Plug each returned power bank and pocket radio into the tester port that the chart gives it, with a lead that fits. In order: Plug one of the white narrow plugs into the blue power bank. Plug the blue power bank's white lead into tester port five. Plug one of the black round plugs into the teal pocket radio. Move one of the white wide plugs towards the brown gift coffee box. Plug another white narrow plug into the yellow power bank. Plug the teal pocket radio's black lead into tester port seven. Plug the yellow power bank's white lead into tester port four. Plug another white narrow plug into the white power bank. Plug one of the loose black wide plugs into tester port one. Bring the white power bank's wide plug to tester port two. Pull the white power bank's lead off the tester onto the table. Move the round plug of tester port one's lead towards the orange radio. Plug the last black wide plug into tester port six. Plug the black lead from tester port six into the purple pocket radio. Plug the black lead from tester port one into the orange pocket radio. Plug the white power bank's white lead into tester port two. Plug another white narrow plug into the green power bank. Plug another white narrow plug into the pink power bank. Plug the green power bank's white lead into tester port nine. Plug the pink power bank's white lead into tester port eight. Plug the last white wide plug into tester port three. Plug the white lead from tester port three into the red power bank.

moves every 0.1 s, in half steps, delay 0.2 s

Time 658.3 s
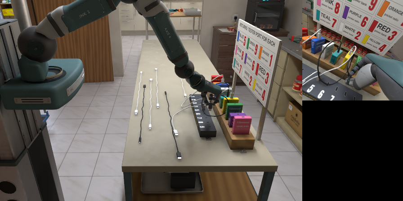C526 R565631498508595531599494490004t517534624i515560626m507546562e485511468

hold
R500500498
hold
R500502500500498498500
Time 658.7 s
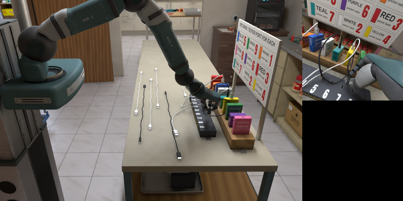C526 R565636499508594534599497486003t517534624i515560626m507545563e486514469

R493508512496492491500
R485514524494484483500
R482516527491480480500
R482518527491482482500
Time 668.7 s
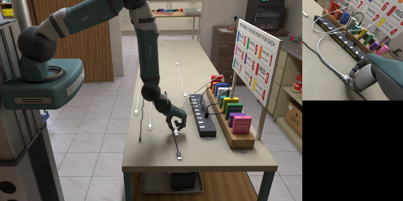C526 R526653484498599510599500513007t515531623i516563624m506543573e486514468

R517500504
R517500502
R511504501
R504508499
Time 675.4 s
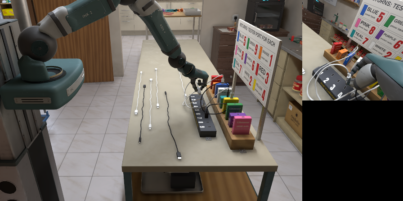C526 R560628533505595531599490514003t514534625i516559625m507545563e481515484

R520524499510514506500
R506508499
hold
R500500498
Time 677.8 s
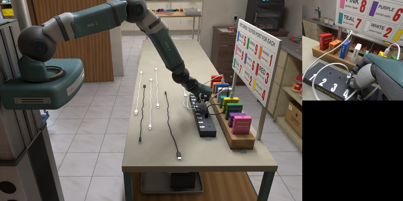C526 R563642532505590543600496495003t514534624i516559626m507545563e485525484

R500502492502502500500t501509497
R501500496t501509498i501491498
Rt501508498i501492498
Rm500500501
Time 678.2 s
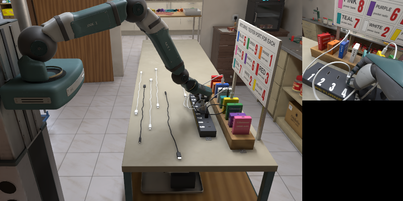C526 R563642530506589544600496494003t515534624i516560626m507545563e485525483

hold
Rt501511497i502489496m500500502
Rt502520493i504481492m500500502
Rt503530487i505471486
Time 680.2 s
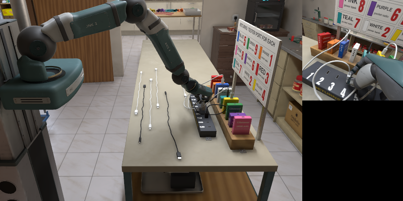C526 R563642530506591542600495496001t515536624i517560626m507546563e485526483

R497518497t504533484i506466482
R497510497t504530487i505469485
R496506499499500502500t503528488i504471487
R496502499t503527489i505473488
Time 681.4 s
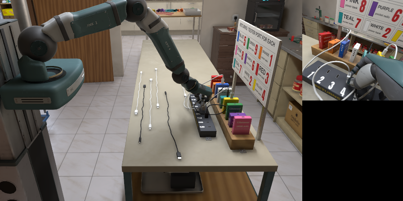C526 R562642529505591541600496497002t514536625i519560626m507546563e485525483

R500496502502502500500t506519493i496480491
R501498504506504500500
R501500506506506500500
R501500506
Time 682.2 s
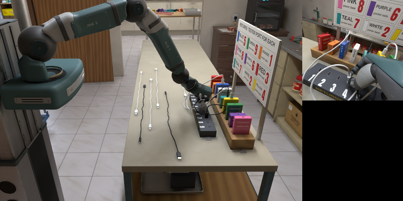C526 R563641531506589544600496494002t512535624i516560626m507546563e485525484

hold
hold
Rt504518494i503482493
R500504498502502500500t504515495i503485495
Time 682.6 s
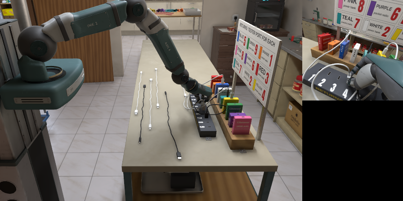C526 R563642531506589545600496494002t512535625i515560626m507546563e485526484

R499504494508508500500t503513496i502487496
R498504490514514499500t503512497i502488497
R498504490512510499500t503511497i501489497
hold
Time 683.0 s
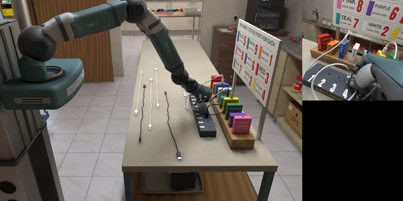C526 R563642530508587548599496490003t513535625i516560626m507546563e485526483

R500504498t502510498i501490497m500499500
Rm500499501
hold
Rt502513496i502488496m500500502
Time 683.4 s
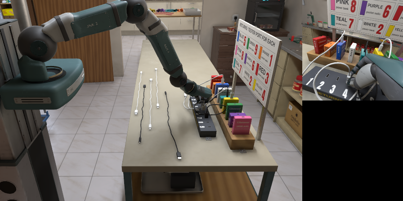C526 R563642530510586551599496487003t514534625i515560626m507545563e485526483

Rt503522492i504478492
Rt505532486i506469485
R500504500498498500500t505534484i506467483m500500499
R500504500496496501500
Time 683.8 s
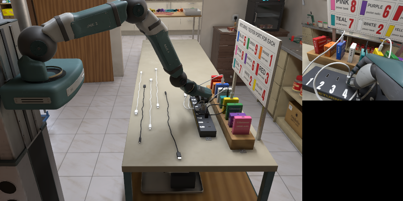C526 R563642530510586551599496487002t514535625i517559626m507545565e485526483

R500506500494496501500i506467483
R498510500492494502500m500500499
R498512500490494502500
R498516500492494502500
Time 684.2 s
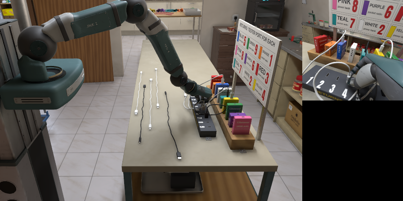C526 R563642530509587548599496489001t514535625i516559626m507545564e485526483

R498516500494496501500
hold
hold
R500518498496500507500t506537482i507464481
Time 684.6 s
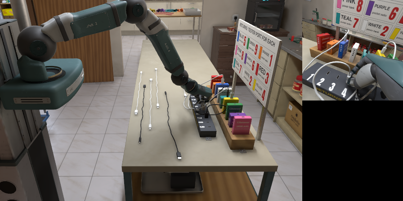C526 R563642530507589545600496493002t514535625i516559626m507545563e485526483

R502522500494500510500t506538481i507464480
R500526500494496508500
R498528499493494504500i507464480
hold
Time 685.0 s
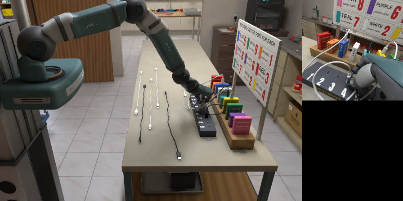C526 R563643530504590543600499494002t515535625i516559626m507545563e485527483

R498510499
R498510500499500502500
hold
R496508501
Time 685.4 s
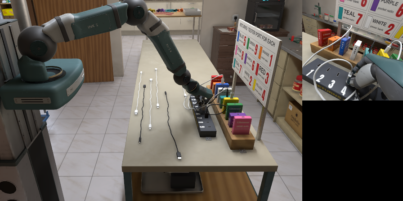C526 R563645530502591540600499496002t515535625i516559626m507545563e486528483

hold
hold
R496512501502500500500
R494516500503500497500
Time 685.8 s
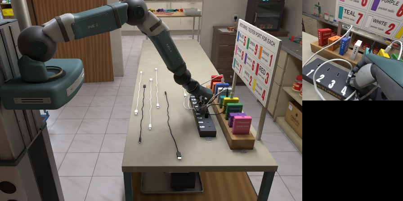C526 R563645530502592540600500496002t515535625i516559626m507545563e486528484

R494520500500498498500
R496522501
hold
R496518501499498502500
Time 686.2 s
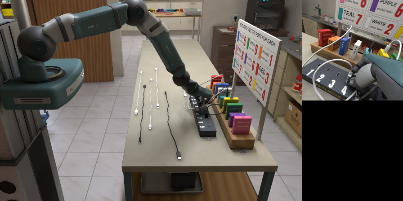C526 R563645530504591541600497497002t515535625i516559626m507545563e486529484

hold
hold
R496512501
R496508501t503527488i505474487m500500502
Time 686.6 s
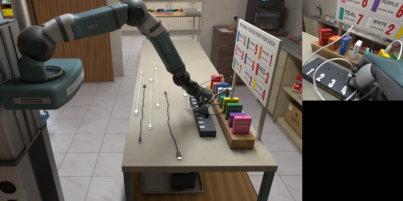C526 R563645530504591540600497497002t515535625i516559626m507545563e486529484

R496508499t501506496i501494496m500497504
R496508499t500491499i499508499m499499509
Rt500489500i499510500m499500508
R498502499t500488501i499510501m499501507
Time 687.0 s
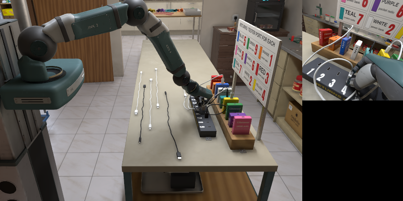C526 R563646530503592540600498497003t515534624i516562625m507543568e486528484

R499490494500502500500t500491501i500505501m500501504
R500474490t500494500i500501500m500500504
R498454492502502500500t500499500
R495438497t500502500
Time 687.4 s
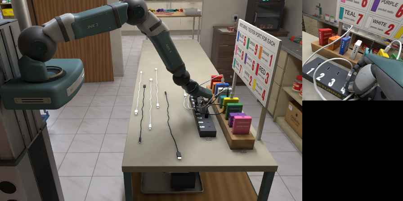C526 R562643529503592540600498497020t515522624i515571626m506544576e485526483

R494416510502502501500i500499500m500500499
R493400520504502501500t500502500m500500498
R490392527504500501500
R486394534504498501500
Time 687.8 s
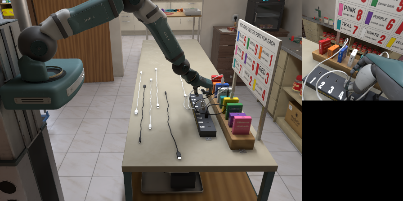C526 R561626530504591542600498495018t515524624i515570626m506544576e480512482

R482406552506496500500
R476424570506494500500
R470462588505490503500
R466502597504488501500
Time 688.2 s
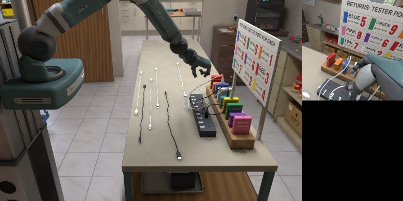C526 R558606541503589546600498498017t515524624i515569626m506544575e472500483

R470548586506492500500
R478580567506494500500
R483600548506498500500
R487606532506500500500
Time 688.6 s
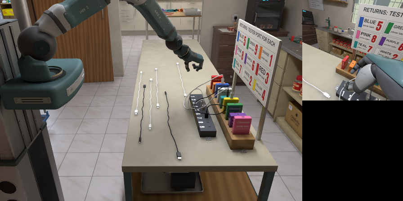C526 R551614559498587549600499504017t515524624i515569626m506544575e472508492

R489608523504500501500
R492602518504500501500
R495584514
R496562509504500499500
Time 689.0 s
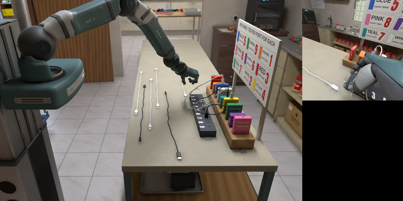C526 R549636565497585552600500505017t515524624i515569626m506544575e476526498

R497532503
hold
R501500498
hold
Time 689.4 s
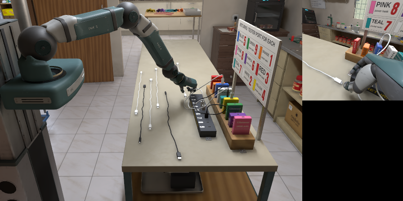C526 R548644566497585553600500505017t515524624i515569626m506544575e477534499

R500504502t500504500i500496500
R498516517t500508498i501491498m500500499
R498528533502496500500t500503500i500497500
R498534540502496500500t501507498i501492498m500500499
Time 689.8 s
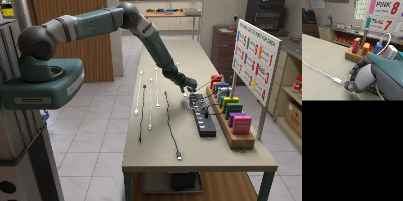C526 R548646568497584553600500505012t515527624i516565625m506544574e477536500

R497534538t499499501i499502501m500500501
R497526530502498500500t500504499i500494498m500500499
R497518521500498500500t499497501i499504501m500500501
R498516515500498500500
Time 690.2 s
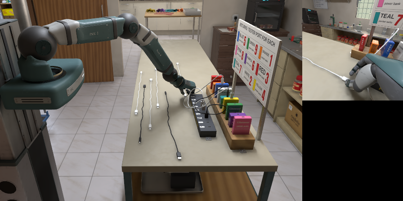C526 R548652576496584554600500508007t515531624i516562625m506544574e476546503

R497512511t500497501
R498506507
Rm500500499
Ri500501500
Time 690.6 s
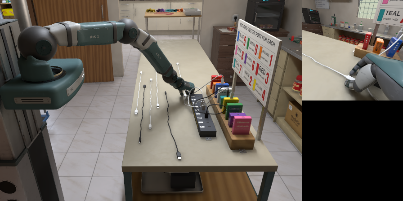C526 R548654578495584554600500509010t515529624i515564625m506544575e475550503

hold
Rt499504500i500495500
Ri500495500
Rt499505500i500495500
Rt500504500i501494500
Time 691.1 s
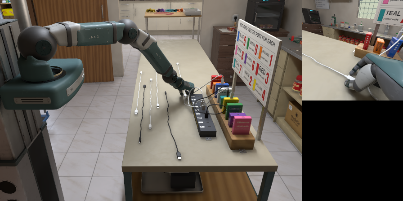C526 R547654578495584555600500509006t516531624i515561626m506544574e475550503

Rt499504500
Rt499501500i500498500
R501504498t500506498i501494498m500500499
Rt499507498i501492498m500500497
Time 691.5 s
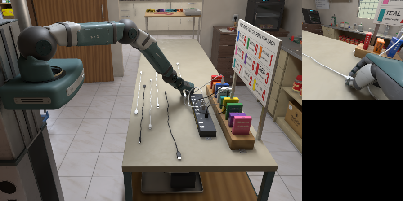C526 R547654578495584555600500509003t516533625i516558626m506544574e475550504

hold
Rm500500497
Rm500500497
Rt499508498m500500497
R501502498498498499500
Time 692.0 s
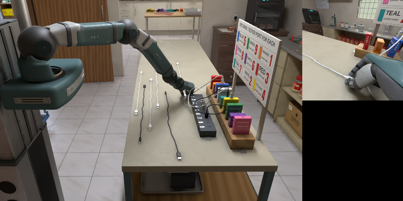C526 R548654578495584555600500509002t516533625i516556626m506544570e475550503

R502502501484486496500m500500497
R503500503469472493500
R503500505463466493500
R503502505463464493500
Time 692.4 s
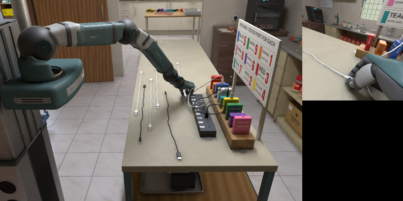C526 R548654579493589544598499519001t516534625i516557626m506544567e475550504

R501502506466462488500
R501502504469460485500
R501504504471460484500
R501504506473458482500
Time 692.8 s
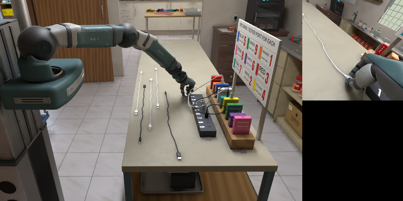C526 R548654579492598518589499546001t516534625i516557626m506544566e474554504

R501504506475458482500
R499504504477458481500
R499504504478458479500
R499506502481458474500
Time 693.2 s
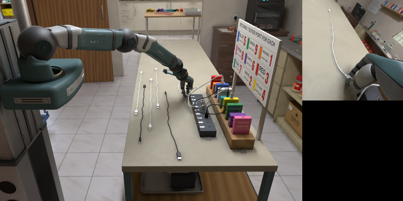C526 R549654579503600498570499571001t516534625i516556626m506544566e473559505

R500506502483458473500
R500506502483460473500
R500508500484462471500
R501508498487462466500
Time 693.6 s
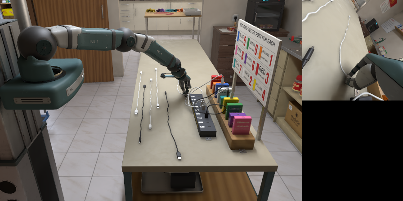C526 R550654580524596489545499589001t516534625i516557626m506544566e472558506

R501510498487464464500
R503510497489466464500t501507498
R503512497492468459500
R505512497493472456500
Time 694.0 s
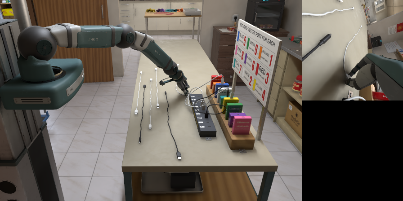C526 R551654579551585491520499598001t515534625i516557626m506544566e472554507

R507514496495474456500
R509514496496478458500
R505512497498488474500
R503508497
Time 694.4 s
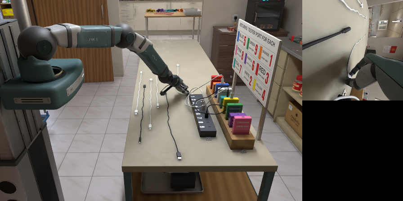C526 R553655580577564500500499600001t515534625i516557626m506544566e471556507

R503506497500500498500t502508498
hold
hold
R501506498t502509498i501492497
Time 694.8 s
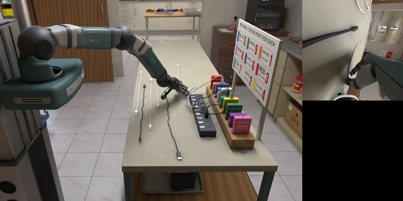C526 R553655579580560502498500600001t515534625i516557626m506544566e471557507

Rt503514496i502487495
Rt503518494i503483493m500501499
R501500498499502504500m500501498
R502472500500506515500t504517494m500501498
